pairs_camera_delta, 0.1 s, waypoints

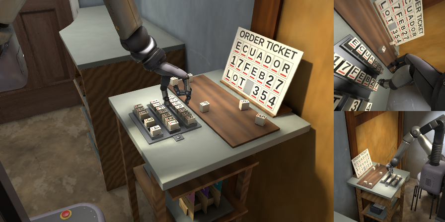R 29 -25 731, 9 96 26, 98 -13 15, 22, tips 12 15 104, 12 63 105, 5 37 62, -9 34 56. Base. Camera 1261, -2 -83 -55

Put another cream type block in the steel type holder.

position x=+108 y=+9 z=-4 rotation rx=+14.1 ry=+19.4 rz=+12.6 grip=-1 thumb thumb_x=+0 thumb_y=+0 thumb_z=+0 index index_x=+0 index_y=+1 index_z=+1 middle middle_x=+0 middle_y=+0 middle_z=-1 ring ring_x=+1 ring_y=+0 ring_z=+0 | base forward=+0 left=+0 turn_left=+0.0
